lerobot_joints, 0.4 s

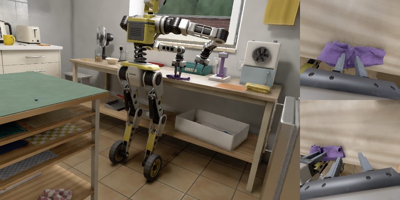R joints 57 77 -79 114 88 -65 18, 350 -298 861, 0 27 -96, 26 -93 -26, 49. L joints 58 -11 -91 77 58 -88 90, 315 -140 809, 0 0 -100, 2 -100 0, 28. Torso joints 439. Base. Camera -1410 -961 1121, 82 51 -28, 55 -83 8
{"right_j1.pos": 56.6, "right_j2.pos": 77.4, "right_j3.pos": -78.7, "right_j4.pos": 113.9, "right_j5.pos": 88.2, "right_j6.pos": -64.6, "right_j7.pos": 18.2, "right_grip.pos": 45, "left_j1.pos": 57.7, "left_j2.pos": -10.9, "left_j3.pos": -91.1, "left_j4.pos": 77.3, "left_j5.pos": 58.0, "left_j6.pos": -88.2, "left_j7.pos": 89.9, "left_grip.pos": 26, "t1.pos": 438.8, "forward.pos": 0.0, "left.pos": 0.0, "turn_left.pos": 0.0}

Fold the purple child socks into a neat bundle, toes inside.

{"right_j1.pos": 56.6, "right_j2.pos": 77.4, "right_j3.pos": -78.7, "right_j4.pos": 113.9, "right_j5.pos": 88.2, "right_j6.pos": -64.6, "right_j7.pos": 18.2, "right_grip.pos": 45, "left_j1.pos": 58.2, "left_j2.pos": -11.2, "left_j3.pos": -90.6, "left_j4.pos": 77.6, "left_j5.pos": 58.4, "left_j6.pos": -88.6, "left_j7.pos": 89.5, "left_grip.pos": 26, "t1.pos": 438.8, "forward.pos": 0.0, "left.pos": 0.0, "turn_left.pos": 0.0}
